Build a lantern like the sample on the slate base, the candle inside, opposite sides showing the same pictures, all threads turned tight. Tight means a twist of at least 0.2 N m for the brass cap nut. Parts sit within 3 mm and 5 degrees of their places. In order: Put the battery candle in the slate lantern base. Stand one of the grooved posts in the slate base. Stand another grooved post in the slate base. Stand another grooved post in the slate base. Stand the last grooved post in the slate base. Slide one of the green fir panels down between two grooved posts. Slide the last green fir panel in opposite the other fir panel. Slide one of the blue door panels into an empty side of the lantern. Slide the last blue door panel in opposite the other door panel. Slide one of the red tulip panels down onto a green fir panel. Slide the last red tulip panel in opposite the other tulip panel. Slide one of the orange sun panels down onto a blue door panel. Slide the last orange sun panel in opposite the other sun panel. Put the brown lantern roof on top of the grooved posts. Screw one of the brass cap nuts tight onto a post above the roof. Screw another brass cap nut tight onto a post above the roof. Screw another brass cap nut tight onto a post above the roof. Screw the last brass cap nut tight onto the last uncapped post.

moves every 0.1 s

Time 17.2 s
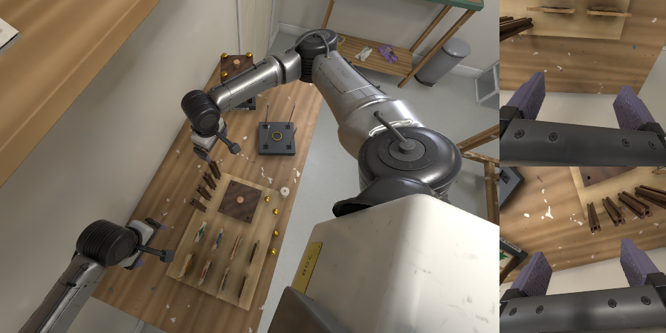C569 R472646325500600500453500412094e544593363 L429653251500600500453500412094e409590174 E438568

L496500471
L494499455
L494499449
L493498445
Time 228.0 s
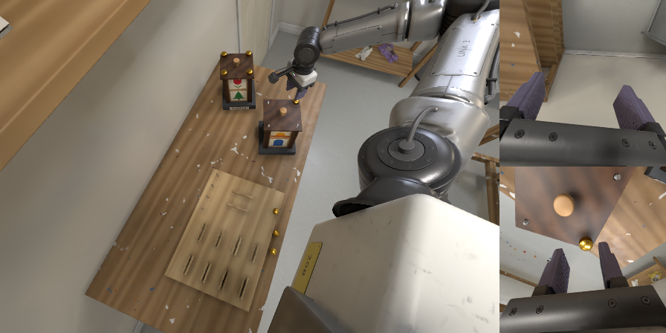C569 R541646379500600500446500584042e608562350 L413647135500600500453500412094e465567082 E438568

R469481475500479500500
R467489472500479500500
R468497469499480500500
R469503468499480500500
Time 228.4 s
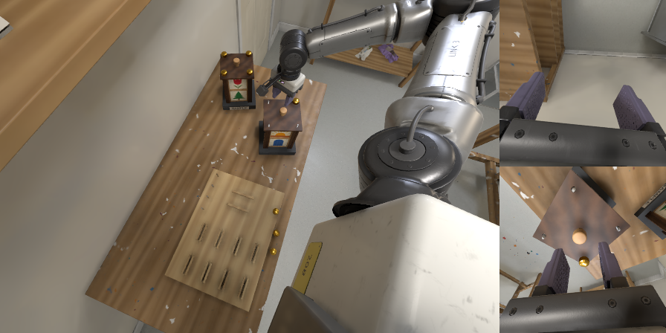C569 R528642367500600500424500564042e603564353 L413647135500600500453500412094e465567082 E438568

R471507466500480500500
R473510465500480500500
R476514464500480500500
R479517463500479500500
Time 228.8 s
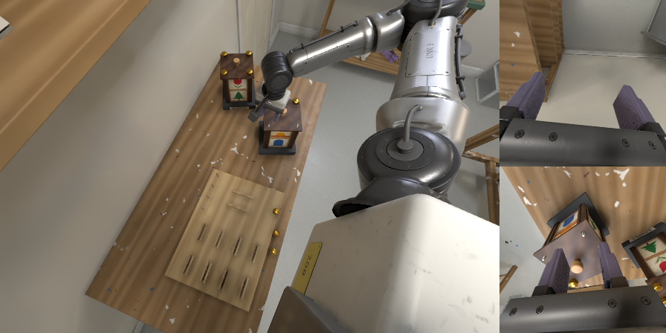C569 R517647352500600500408500539042e594570358 L413647135500600500453500412094e465567082 E438568

R483519462500479500500
R486520462499480500500
R489521463499480500500
R492522462500480500500e474518506
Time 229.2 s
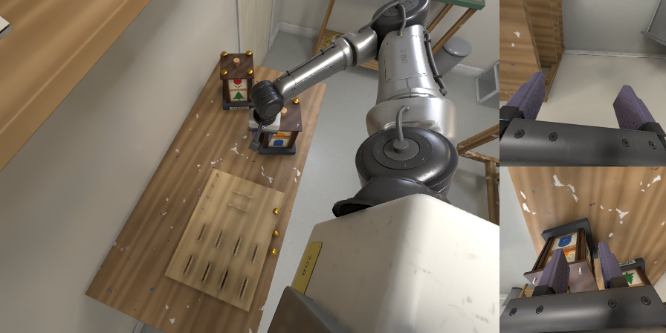C569 R512654339500600500401500514042e584578362 L413647135500600500453500412094e465567082 E438568

R495524462500480500500
R497524462500479500500
R501525463500479500500
R504525462500480500500
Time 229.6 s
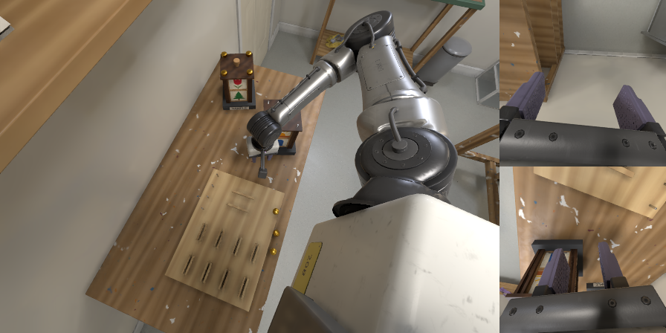C569 R510665323500600500401501484042e574587363 L413647135500600500453500412094e465567082 E438568

R506526463500480500500
R508526464499480500500
R510526465499480500500
R512526465500480500500
